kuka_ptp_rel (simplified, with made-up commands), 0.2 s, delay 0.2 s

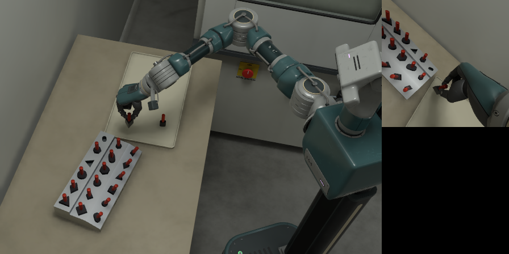R joints 88 82 -94 106 57 -62 57, 528 -423 936, -1 0 -100, 91 -41 -1, 2, tips 15 33 125, 16 56 126, 6 44 67, -10 41 60, -22 40 54. Torso joints 670. Base. Camera 803 566 2213, -28 -55 -79, -94 34 10

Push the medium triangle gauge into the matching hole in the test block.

PTP_REL {A1 0.27, A2 -7.07, A3 1.47, A4 -7.13, A5 2.68, A6 0.20, A7 -5.12}
GRIP(0.0)
